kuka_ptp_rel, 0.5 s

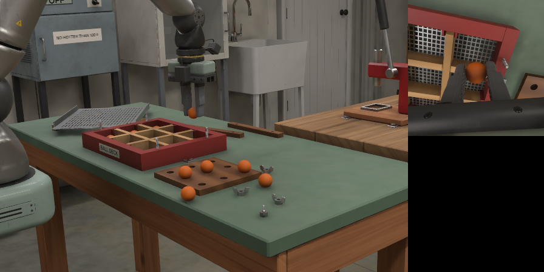R joints 17 25 17 107 -10 49 -11, 523 -30 98, 0 0 -100, 27 -96 0, 26. Torso joints 506. Base. Camera -276 -1129 369, 58 78 -24, 79 -61 -5

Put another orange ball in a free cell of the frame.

PTP_REL {A1 -9.06, A2 5.79, A3 1.06, A4 0.90, A5 -4.02, A6 -5.99, A7 12.92}
GRIP(18.2)
